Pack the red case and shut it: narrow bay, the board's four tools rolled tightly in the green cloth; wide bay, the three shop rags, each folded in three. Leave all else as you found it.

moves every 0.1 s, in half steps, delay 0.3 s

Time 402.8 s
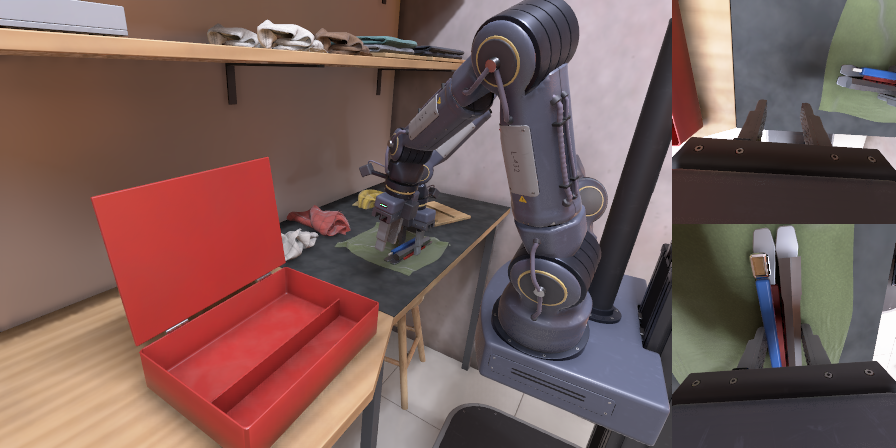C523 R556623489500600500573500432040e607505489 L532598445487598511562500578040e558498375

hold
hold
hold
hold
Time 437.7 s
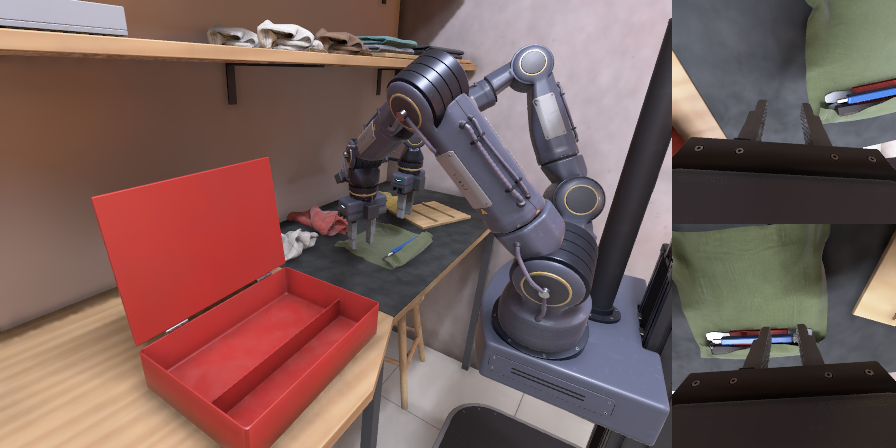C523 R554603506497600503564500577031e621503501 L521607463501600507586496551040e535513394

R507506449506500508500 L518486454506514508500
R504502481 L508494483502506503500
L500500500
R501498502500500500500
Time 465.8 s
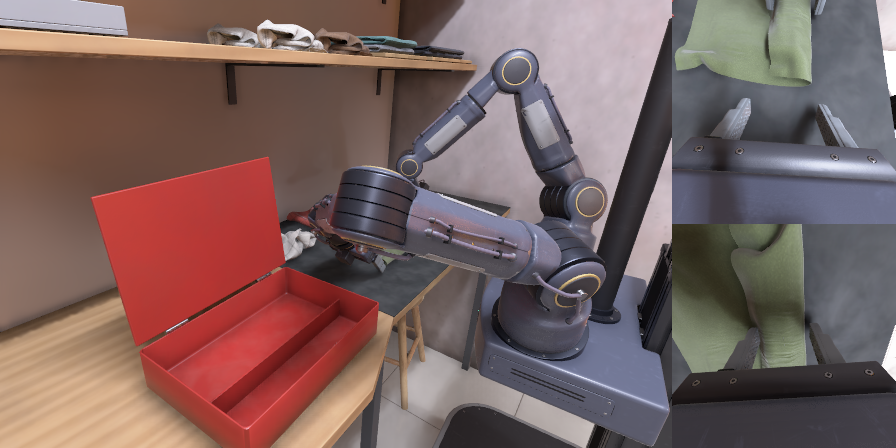C523 R551621493500600500578500437061e604505484 L525620463542574552577500437080e515546362

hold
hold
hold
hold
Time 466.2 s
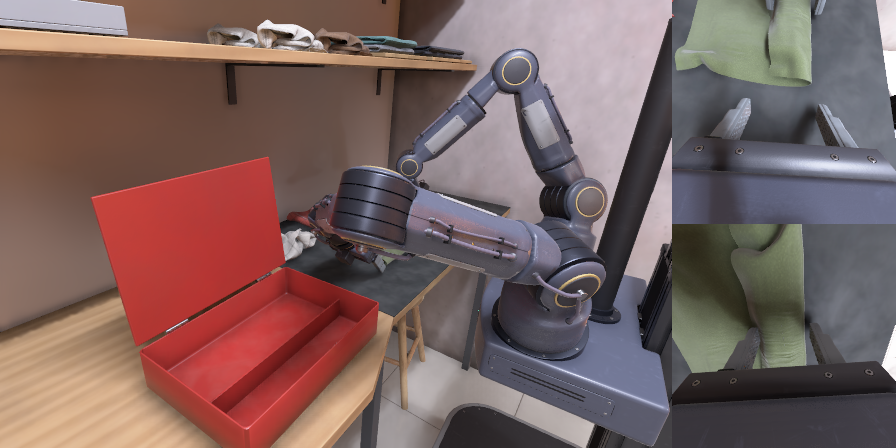C523 R551621493500600500578500437061e604505484 L525620463542574552577500437080e515546362

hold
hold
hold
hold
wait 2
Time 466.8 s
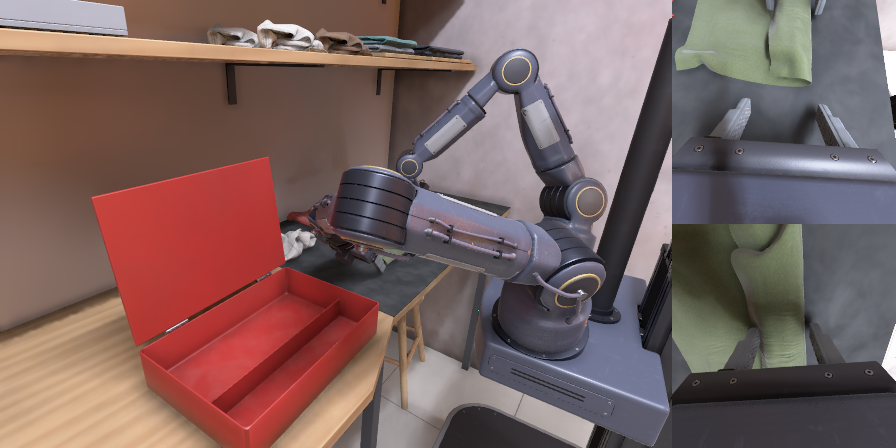C523 R551621493500600500578500437061e604505484 L525620463542574552577500437080e515546362

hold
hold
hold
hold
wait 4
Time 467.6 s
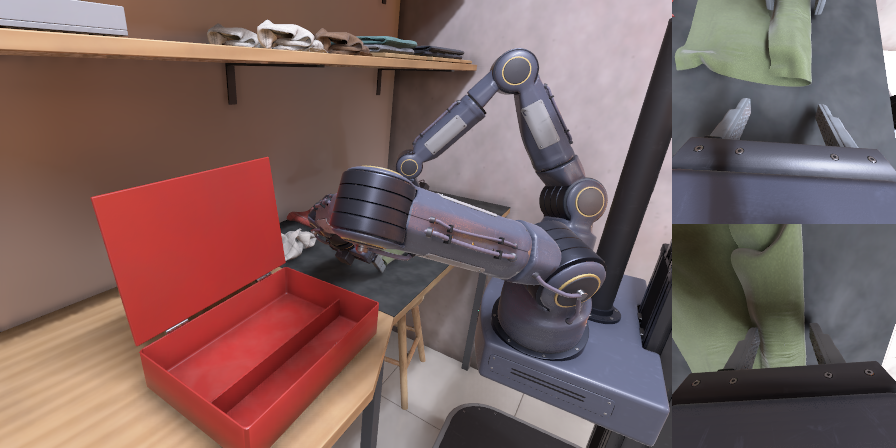C523 R551621493500600500578500437061e604505484 L525620463542574552577500437080e515546362

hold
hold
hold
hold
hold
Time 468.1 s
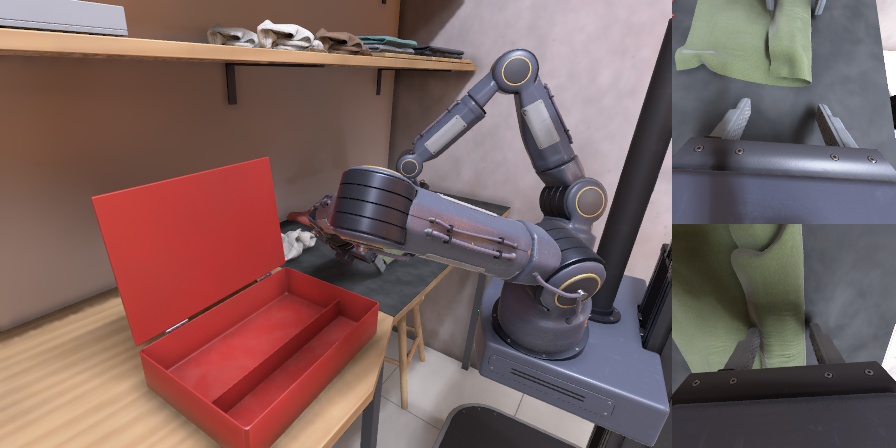C523 R551621493500600500578500437061e604505484 L525620463542574552577500437080e515546362

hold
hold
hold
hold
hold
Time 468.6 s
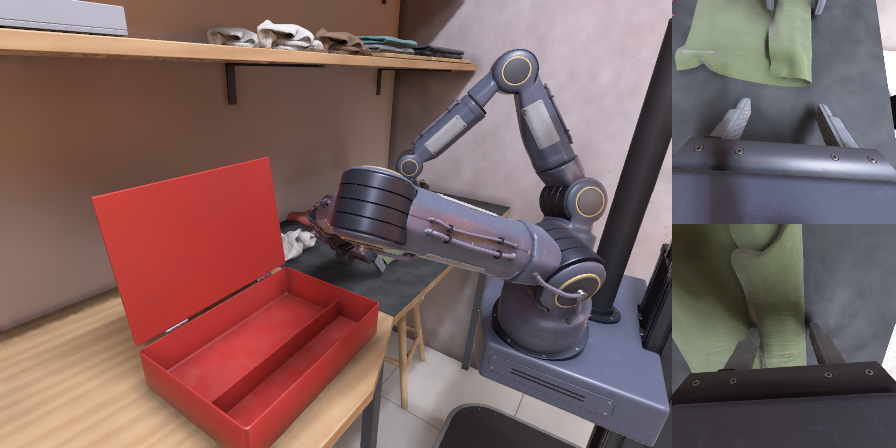C523 R551621493500600500578500437061e604505484 L525620463542574552577500437080e515546362

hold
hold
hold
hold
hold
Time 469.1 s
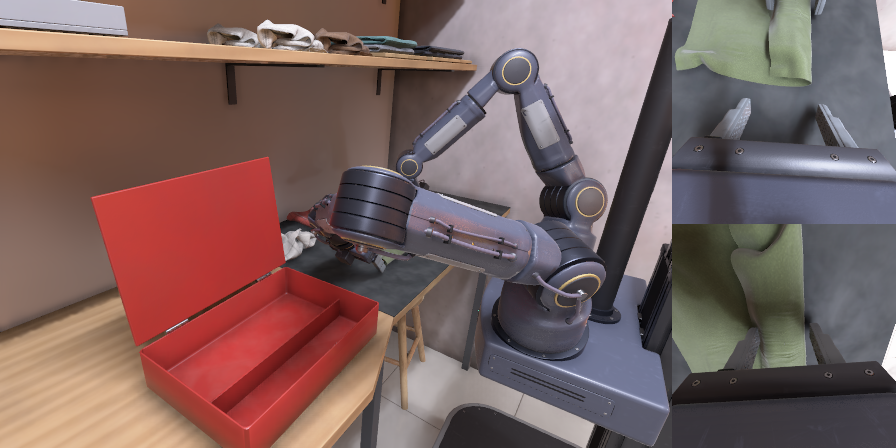C523 R551621493500600500578500437061e604505484 L525620463542574552577500437080e515546362

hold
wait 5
R502502499
R502506499
R503510501
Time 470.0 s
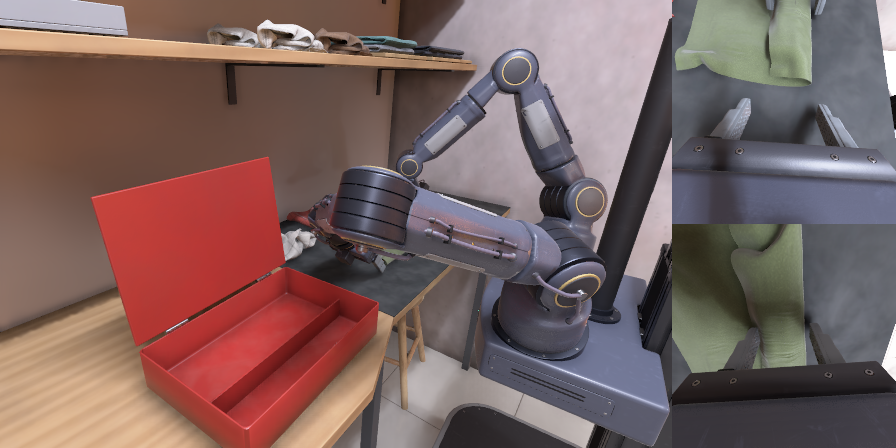C523 R551621493500600500578500437061e604505484 L525620463542574552577500437080e515546362

R504510499
hold
hold
hold
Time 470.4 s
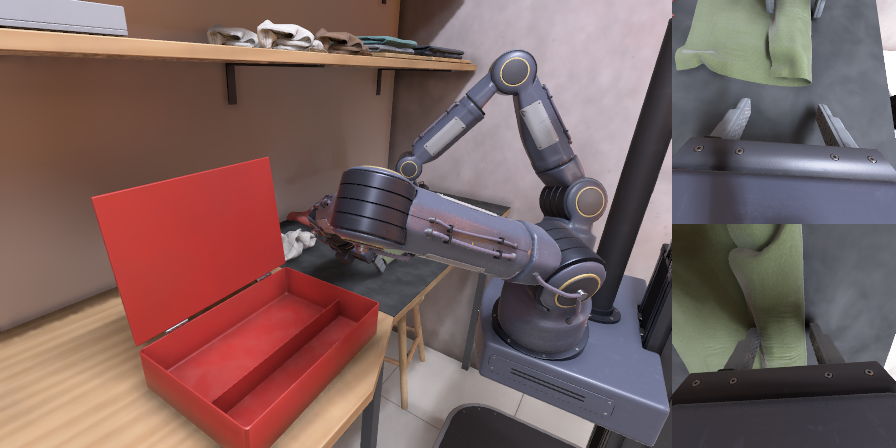C523 R551622493500600500578500437061e604505484 L525620463542574552577500437080e515546362

R504502499500500500497
hold
hold
hold
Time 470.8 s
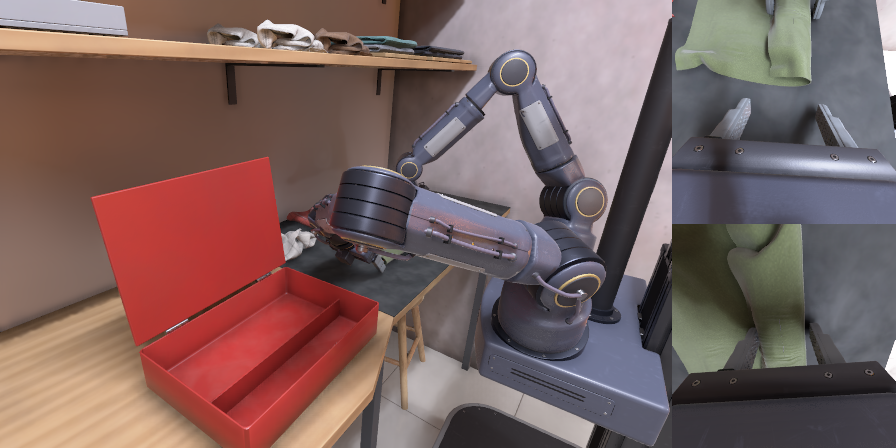C523 R551623493500600500578500437061e603506484 L525620463542574552577500437080e515546362

R505500497499500498497
hold
hold
R504502499499500498497
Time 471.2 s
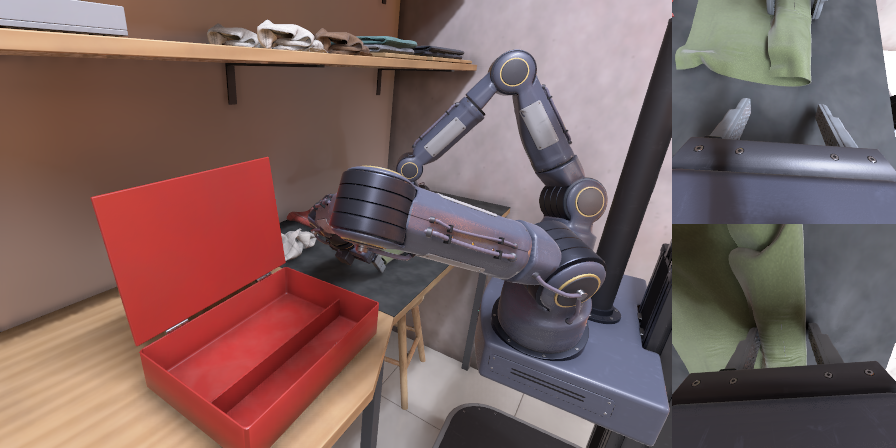C523 R551623493499600500578501437056e603506484 L525620463542574552577500437080e515546362

hold
R504502499500500500497
hold
R504500499500500500497
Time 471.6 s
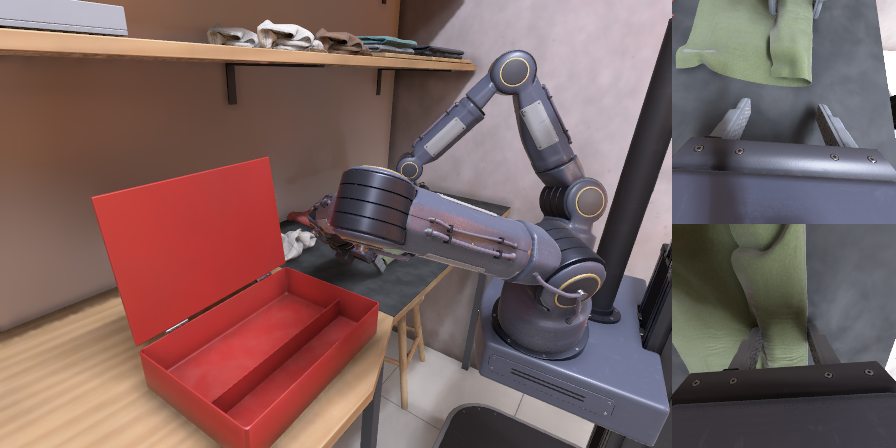C523 R551622493500600500578500437054e603506484 L525620463542574552577500437080e515546362

hold
hold
hold
hold
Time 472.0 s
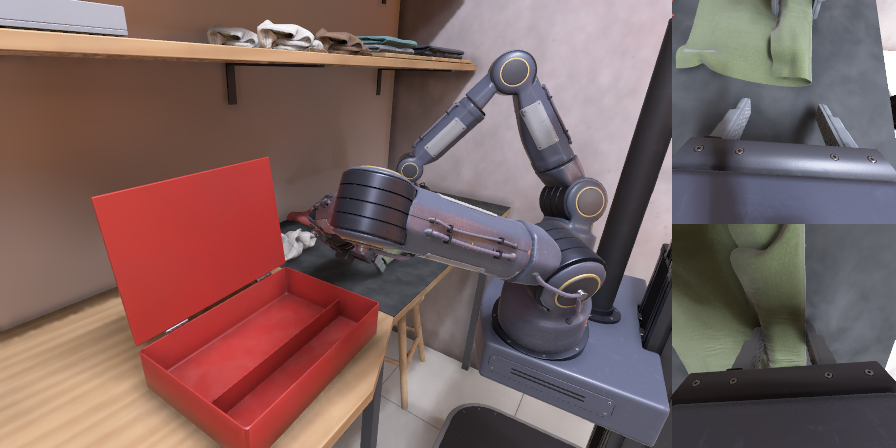C523 R552623493500600500578500437049e603506484 L525620463542574552577500437080e515546362

hold
hold
hold
hold
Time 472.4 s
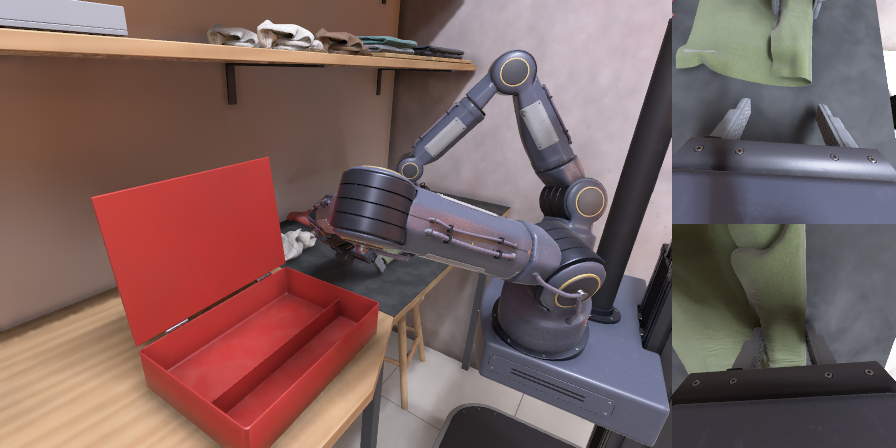C523 R552623493500600500578500437049e603506484 L525620463542574552577500437080e515546362

hold
hold
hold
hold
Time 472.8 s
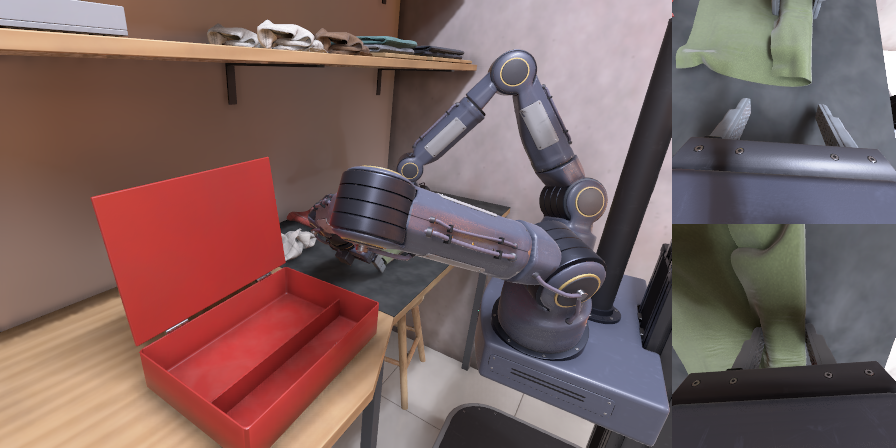C523 R552623493500600500578500437049e603506484 L525620463542574552577500437080e515546362

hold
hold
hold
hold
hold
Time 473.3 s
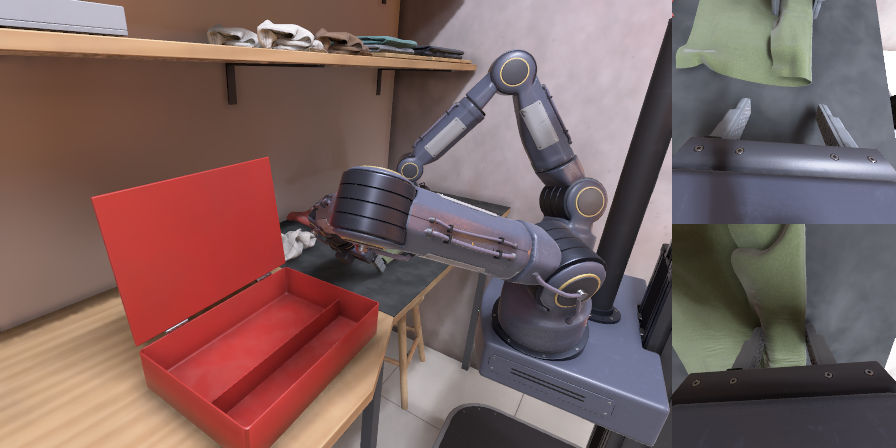C523 R552623493500600500578500437049e603506484 L525620463542574552577500437080e515546362

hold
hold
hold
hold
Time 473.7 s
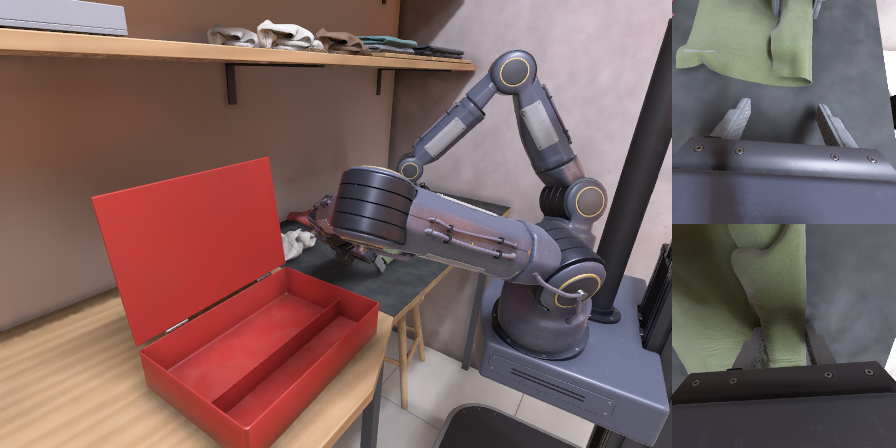C523 R552623493500600500578500437048e603506484 L525620463542574552577500437080e515546362

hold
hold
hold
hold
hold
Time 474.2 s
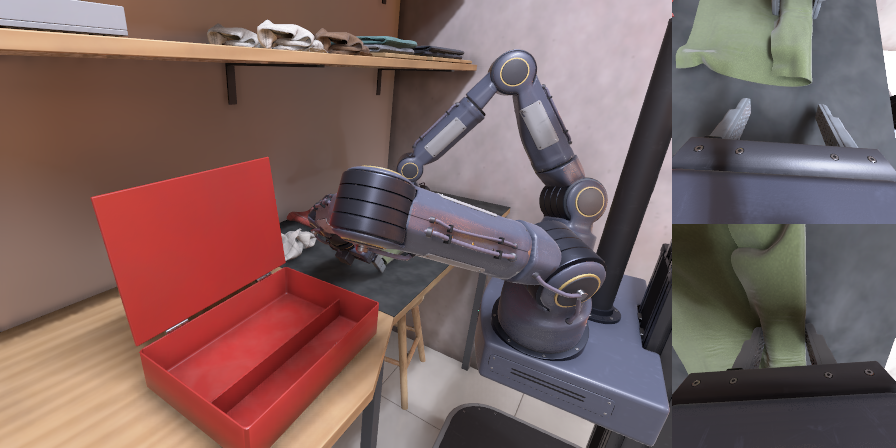C523 R552623493500600500578500437048e603506484 L525620463542574552577500437080e515546362

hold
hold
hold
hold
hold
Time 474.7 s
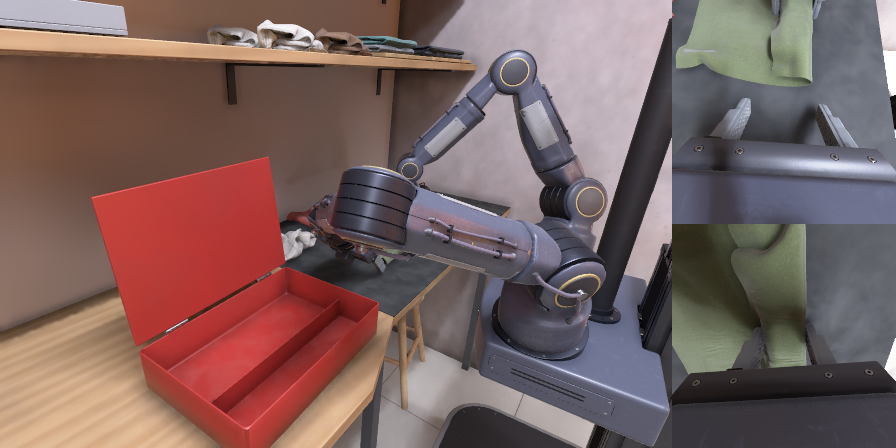C523 R552623493500600500578500437048e603506484 L525620463542574552577500437080e515546362

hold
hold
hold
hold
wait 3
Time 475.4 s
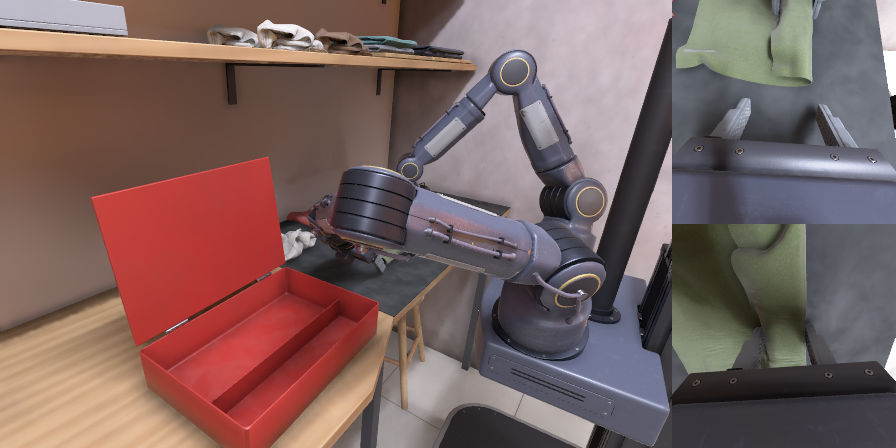C523 R552623493500600500578500437048e603506484 L525620463542574552577500437080e515546362

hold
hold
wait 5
R503498501500500500497
hold
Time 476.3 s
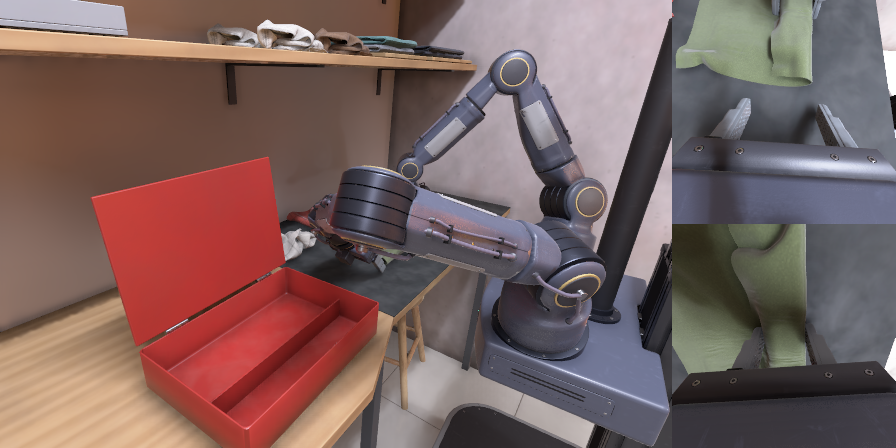C523 R552623493500600500578500437048e603506484 L525620463542574552577500437080e515546362

hold
hold
R502500499500500500497
hold
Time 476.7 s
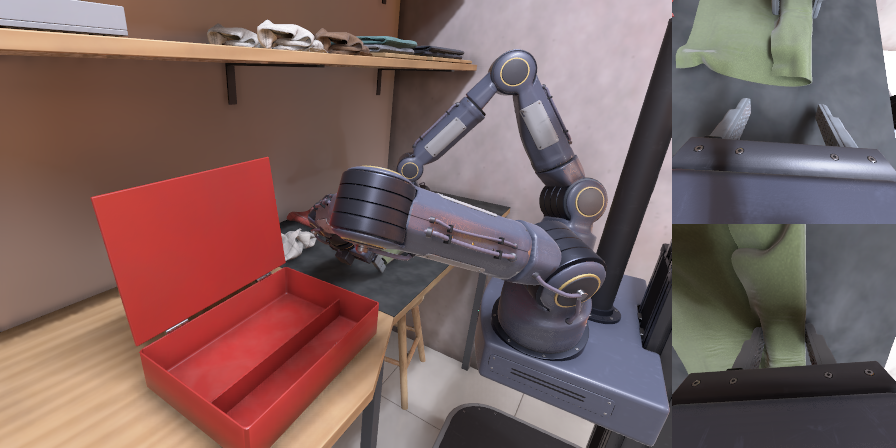C523 R552623493500600500578500437048e604505484 L525620463542574552577500437080e515546362

R500500500500500500497
hold
R503500501
hold
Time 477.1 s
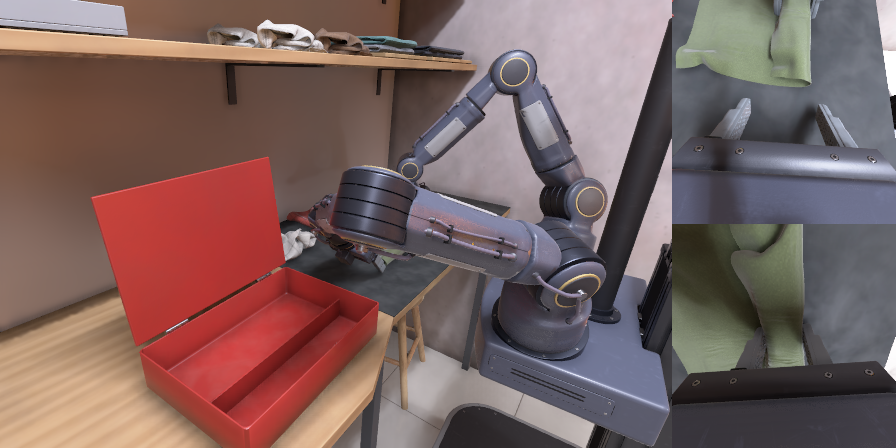C523 R552623493500600500578500437041e603506484 L525620463542574552577500437080e515546362

R503500501500500500497
hold
hold
R504500499500500500511
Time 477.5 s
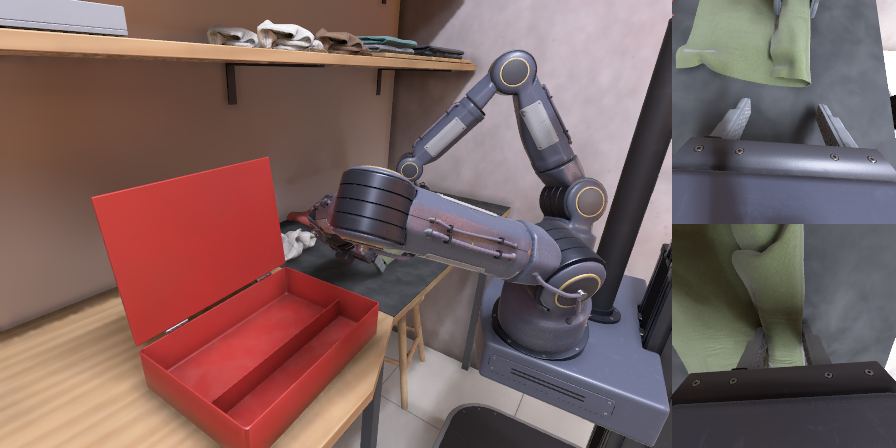C523 R552623493500600500578500437041e603506484 L525620463542574552577500437080e515546362

hold
hold
hold
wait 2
R500496500
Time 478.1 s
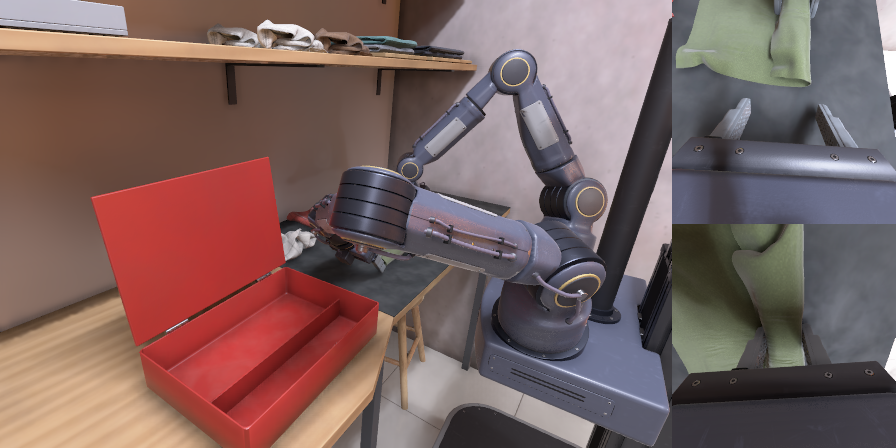C523 R552623493500600501578500437047e604505483 L525620463542574552577500437080e515546362

R500484500
R500470500
R501464502
R501464502
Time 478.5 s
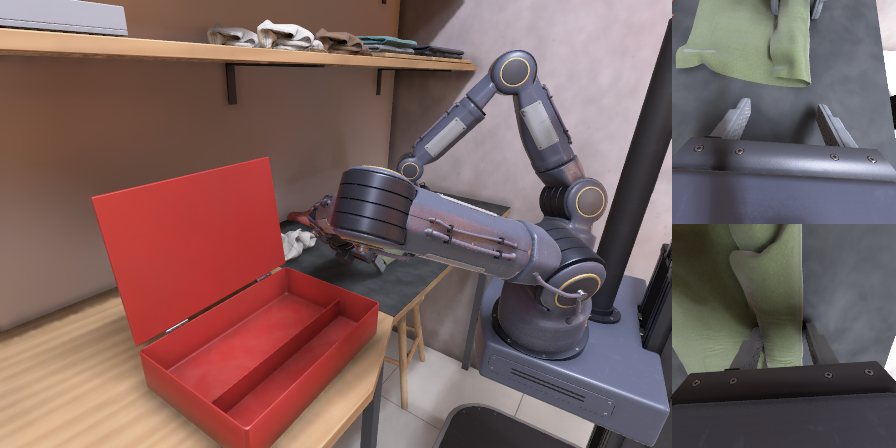C523 R552623493500600500578500437052e603505483 L525620463542574552577500437080e515546362

R501468502500498500500
R501470504498494501500
R501476509497486499500
R500484514496478498497
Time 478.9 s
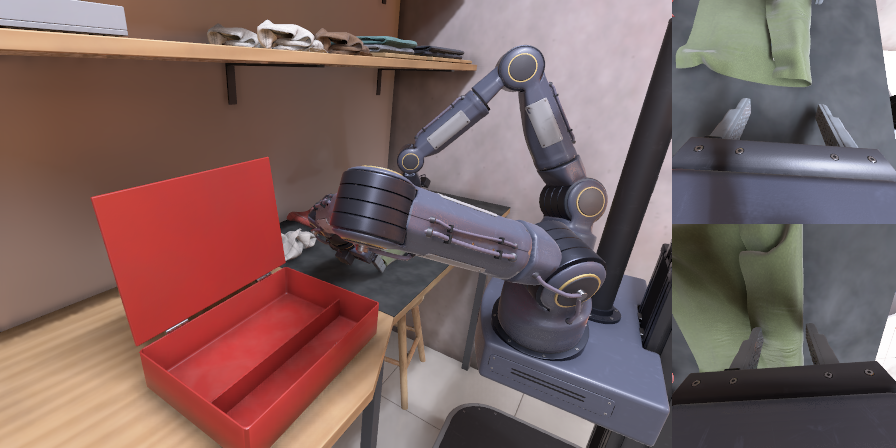C523 R552616493500600500578500437052e607503483 L525620463542574552577500437080e515546362

R498490518495470496500
R497492521493464497500
R497494521493464497500
R497494524493464497500
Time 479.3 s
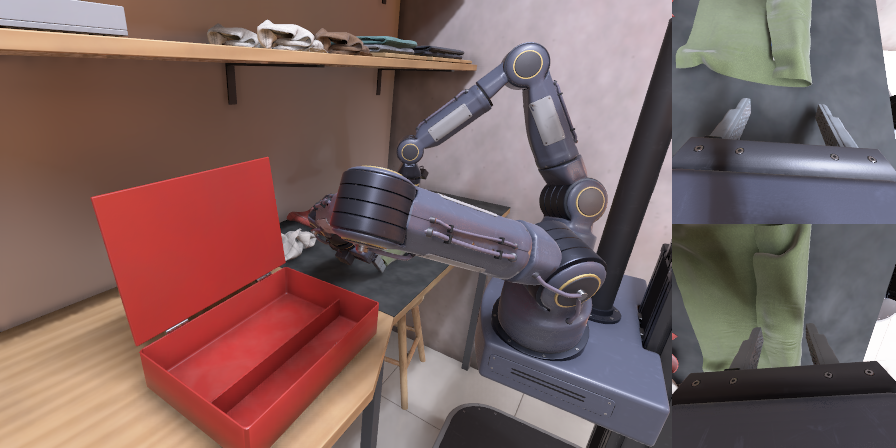C523 R551611495500600499584499445052e610502485 L525620463542574552577500437080e515546362

R497494521492464498497
R497494521492464498500
R497494521492464498497
R498494523492464498500
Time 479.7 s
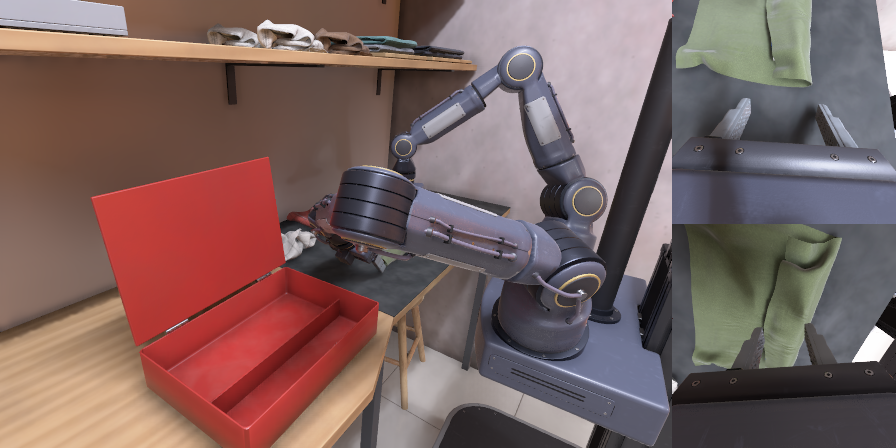C523 R550610500504600495595495469049e610504491 L525620463542574552577500437080e515546362

R497494521492464498500
R497494521491464501497
R497494521491466501500
R498494523491466501500
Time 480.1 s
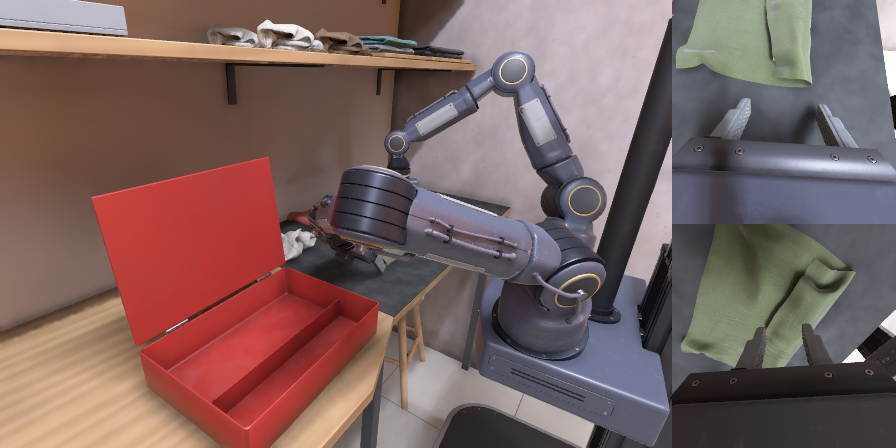C523 R549609504507599490600492495043e609507496 L525620463542574552577500437080e515546362

R497494521491466501500
R497494521489464502497
R497494521489464502500
R496494522489464502497
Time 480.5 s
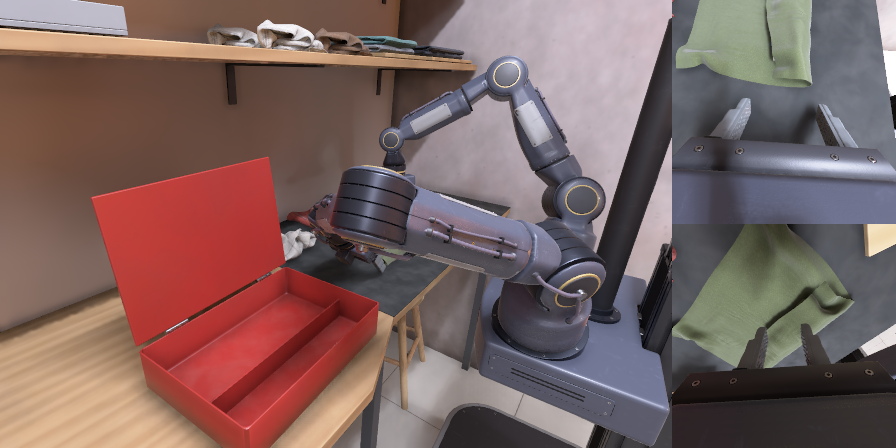C523 R548608509510598486598493521040e608509501 L525620463542574552577500437080e515546362

R496494522489466502500
R499494520491470501500
R501496512494482502500
hold
